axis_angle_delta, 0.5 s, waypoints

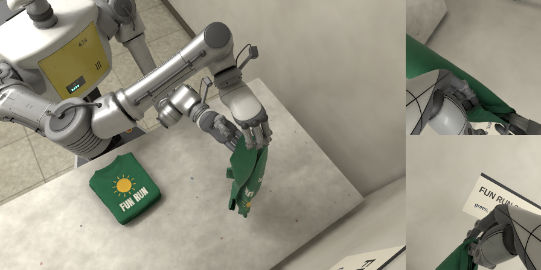R 758 40 554, 45 -9 -89, 74 -52 43, 0, tips 20 55 130, 28 64 137, 6 57 135, -11 53 132. L 711 37 493, 65 -47 59, -74 -24 62, 43, tips 14 -21 134, 25 -80 135, 6 -80 135, -11 -81 131. Base. Camera 817 -301 1165, -25 39 -89, 81 58 3

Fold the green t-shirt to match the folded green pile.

right position: 0.0 0.0 0.0; thumb: 0.3 2.6 -1.5; index: -0.9 -2.8 -1.4; middle: 0.0 -1.1 -0.6; ring: 0.0 0.0 0.0
left position: 0.4 -0.4 0.5; rotation: 0.14 0.84 0.53 12.6; gripper: 4.3; thumb: 0.0 0.0 0.0; index: 0.0 0.0 0.0; middle: 0.0 0.0 0.0; ring: 0.0 0.0 0.0
